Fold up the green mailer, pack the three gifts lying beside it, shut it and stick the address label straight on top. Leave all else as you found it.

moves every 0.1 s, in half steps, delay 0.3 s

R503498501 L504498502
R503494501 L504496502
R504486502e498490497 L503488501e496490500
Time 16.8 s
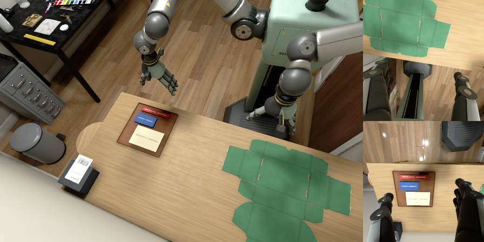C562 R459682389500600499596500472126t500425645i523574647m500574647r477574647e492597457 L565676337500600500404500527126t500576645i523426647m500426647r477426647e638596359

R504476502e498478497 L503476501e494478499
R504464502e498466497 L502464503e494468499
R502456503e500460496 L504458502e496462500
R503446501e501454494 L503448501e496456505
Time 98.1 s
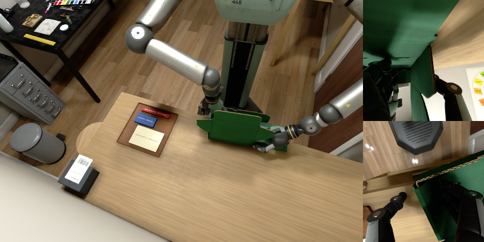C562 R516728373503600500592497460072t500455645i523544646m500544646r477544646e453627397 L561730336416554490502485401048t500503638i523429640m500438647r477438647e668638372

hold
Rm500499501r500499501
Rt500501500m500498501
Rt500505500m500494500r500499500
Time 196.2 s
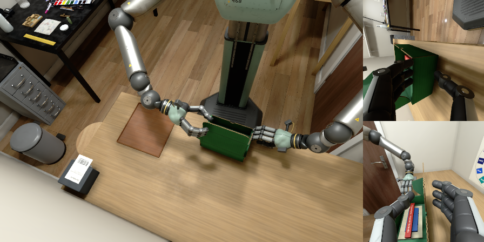C562 R507678338590517459458501409037t500472645i523526646m500526646r477526647e424639441 L565725342424555534550583476043t500531645i523471646m500471646r477471646e659639367

Rt500505500i500495500m500495500r500495500
Ri500495500r500495500
Rt500504500i500495500m500495500r500495500
Rt500504500i500495500m500495500r500495500
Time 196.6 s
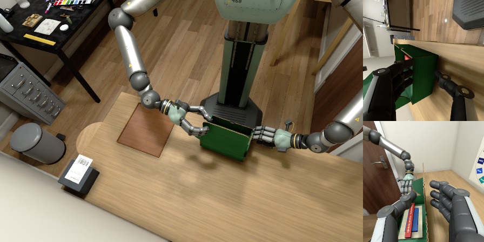C562 R507678338590517459458501409025t500478645i523520646m500520646r477520647e424639441 L565725342424555534550583476043t500531645i523471646m500471646r477471647e659639367

Rt500504500i500495500r500495500 Lm500509499r500507499
Rt500504500i500495500m500495500r500495500
Rt500504500i500495500m500495500r500495500
Rt500504500i500495500m500495500r500495500
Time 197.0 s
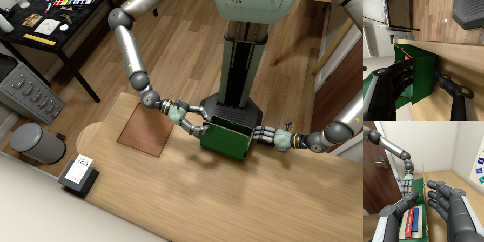C562 R507678338590517459458501409015t500482645i523515647m500515646r477514647e424639441 L565725342424555534550583476043t500531645i523471646m500471647r477471647e659639367

Rt500504500i500495500m500495500r500495500
Rt500504500i500495500m500495500r500495500
Rt500504500i500495500m500495500r500495500
Rt500504500m500496500
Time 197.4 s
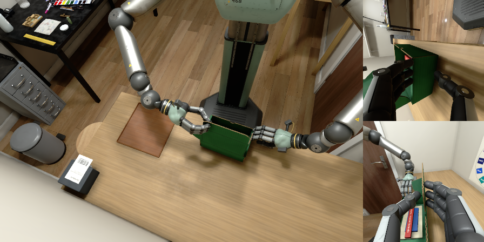C562 R507678338590517459458501409006t500486645i523509647m500510647r477509647e424639441 L565725342424555534550583476043t500531645i523471647m500471647r477471647e659639367

R501500504489500505500t500504498i500498499m500498499r500497498
R505500511467500514500t500513494i500494497m500495497r500493496e493492511
R509502516453500523500t500521488i500489494m500490494r500489494
R508504519447498525500t500522487i500487493m500489494 Lr500507498
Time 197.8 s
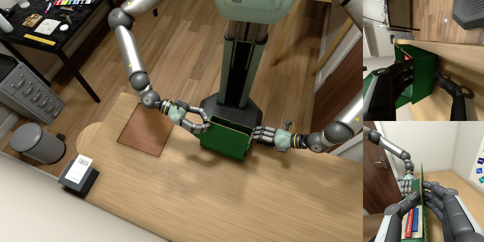C562 R507678338589517458458498409000t500488645i523506647m500506647r477506647e424639442 L565725342424555534550583476043t500531645i523471647m500471647r477471647e659639367

R508506519447498525500t500522488i500485493m500489495
R507510517447500525500 Lm500509498
R505512515449500524500i500483492r500493497
R505516515447500527500
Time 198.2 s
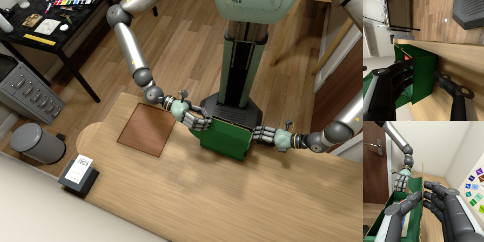C562 R509678342587515452462458418000t500490644i523508647m500505646r477502645e422638446 L565725342424555534550583476043t500531645i523471647m500471647r477471647e659639367

R504520513447500527500
R504522511447500527500e502506501
R503522510447500527500 Lr500507499
R502524508449500526500
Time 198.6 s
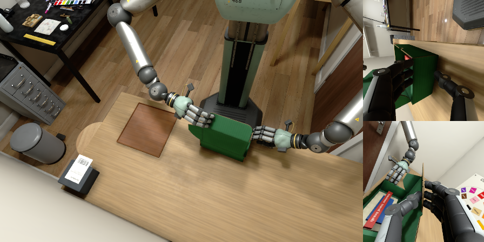C562 R510679344584511447471428438000t500490644i523508647m500506646r477503646e422639449 L565725342424555534550583476043t500531645i523471646m500471646r477471646e659639366

R502526508447498527500
R502526506447498527500
R501526502449500524500t500520489r500490495 Lm500509499
R501526502449500524500 Li500511499
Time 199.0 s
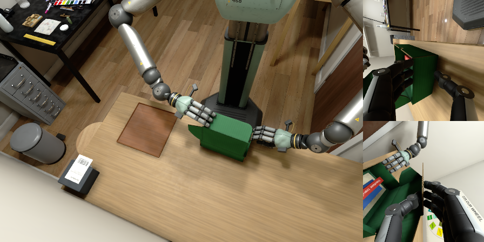C562 R511683346583504444489404476000t500491644i523507647m500506646r477505646e423641449 L565725342424555534550583476043t500531645i523471646m500471646r477471646e659639366

R500524500447500527500
R498524499447500527500e513516479
R497524497449498524500 Lr500507499
R496524495449498524500
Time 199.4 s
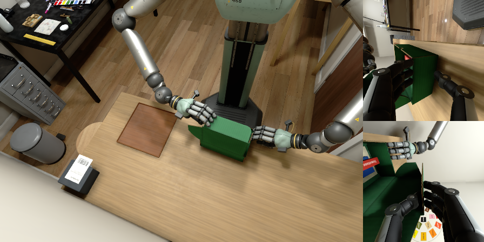C562 R511687347582497443507401515000t500491644i523507647m500506646r477505646e425645448 L565725342424555534550583476043t500531645i523471647m500471647r477471646e659639366

R496520495460500521500
R499512498482500510500
R500508500
Lr500508499
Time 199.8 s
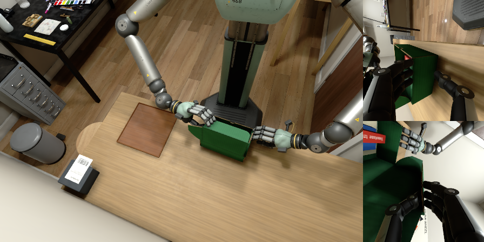C562 R510691346583490445522416549000t500491644i523506646m500506646r477506646e428649444 L565725342424555535550583476043t500531645i523471647m500471647r477470647e659639366

R500506500502500501500 Li500511498
Lm500510498
R501502502513500496500t500510495i500492497m500494498r500494498
R501494504535500485500t500501500i500499500m500499500r500499500
R502488506550500478500t500499500i500501500m500501500r500501500
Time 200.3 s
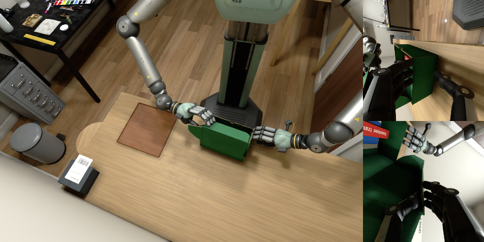C562 R510691346583489446523417551000t500491644i523506646m500506646r477506646e428649444 L565725342424555534550583476043t500531645i523471647m500471647r477471647e659639366

R502486506556500477500
R498484507556500477500t500499499i500501499m500501499r500500499
R488482510555500475500i500501499r500500499e482472518
R465480523551500476500t500495500i500505499m500504499r500504499e478464530
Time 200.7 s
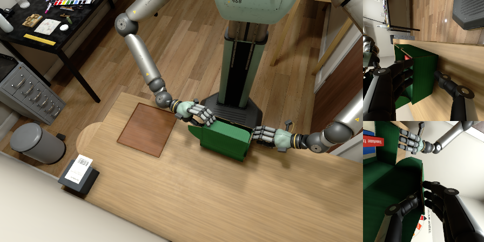C562 R510689346582494443513405528001t500489644i523508647m500508647r477508647e426646447 L565725342424555534550583476043t500531645i523471647m500471647r477471647e659639366

R437480540549500477500t500491501i500511500m500510500r500510500e472454551 Li500511497
R439482540536500483500t500488501i500513500m500514500r500514500
R469488522516500491500t500486500i500513500m500514500r500514500
Rt500486500i500511500m500512500r500512500 Li500511498
